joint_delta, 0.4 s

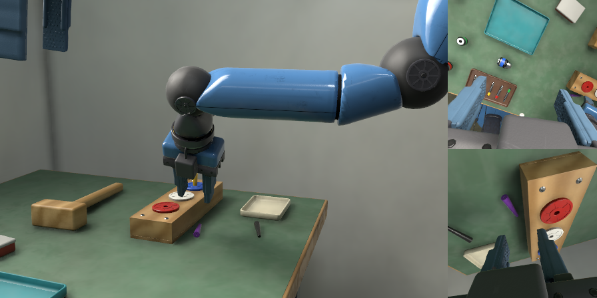R joints 0 17 75 -30 -86 -82, 559 -325 935, 10 -50 -86, 98 -8 16, 40. L joints -21 49 72 0 -112 27, 662 -11 1196, 15 -6 -99, 9 -99 7, 94. Torso joints 831. Camera 360 482 1196, 17 -96 -22, -98 -18 0

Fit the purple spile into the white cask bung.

R439523384377517492500 L500500499500500500500
